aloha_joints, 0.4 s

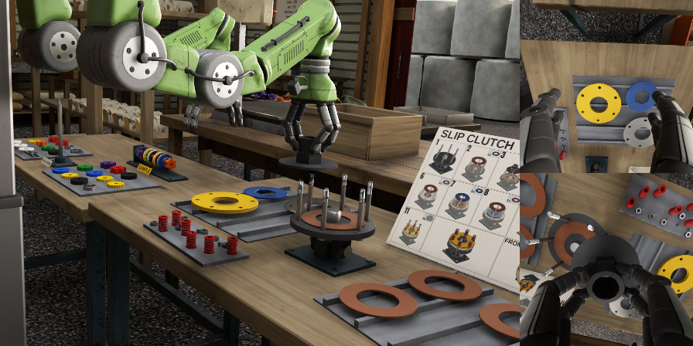R joints -7 -5 72 51 107 163 5, 520 -147 1048, 0 0 -100, -31 95 0, 27, tips 20 -22 145, 18 21 146, -18 21 146, -18 -23 147. L joints 9 7 63 45 117 151 -72, 562 270 1036, 0 0 -100, 100 -1 0, 126, tips 18 74 147, 18 -74 147, -18 -74 147, -18 74 147. Torso joints 803. Base. Camera -318 -1005 1250, 62 75 -22, 78 -63 6
[0.149, 0.123, 1.092, 0.779, 2.043, 2.640, -1.254, 1.00, 0.018, 0.074, 0.147, 0.018, -0.074, 0.147, -0.018, -0.074, 0.147, -0.018, 0.074, 0.147, -0.117, -0.096, 1.264, 0.892, 1.861, 2.842, 0.095, 0.21, 0.020, -0.022, 0.145, 0.018, 0.021, 0.146, -0.018, 0.021, 0.146, -0.018, -0.023, 0.147, 0.803, 0.000, 0.000, 0.000]

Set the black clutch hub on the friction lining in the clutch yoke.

[0.150, 0.120, 1.093, 0.781, 2.043, 2.640, -1.254, 1.00, 0.018, 0.074, 0.147, 0.018, -0.074, 0.147, -0.018, -0.074, 0.147, -0.018, 0.074, 0.147, 0.072, -0.149, 1.363, 0.823, 1.928, 2.766, -0.209, 0.09, 0.018, 0.007, 0.131, 0.018, -0.024, 0.118, -0.018, -0.023, 0.120, -0.018, 0.024, 0.118, 0.803, 0.000, 0.000, 0.000]
